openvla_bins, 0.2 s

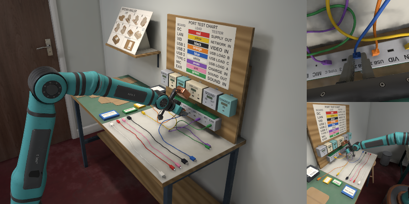R 174 62 1456, 66 33 67, -57 -35 74, 16. Base. Camera 781, -1 -90 -44

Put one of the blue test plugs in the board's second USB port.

131 127 130 128 128 128 0 128 128 128
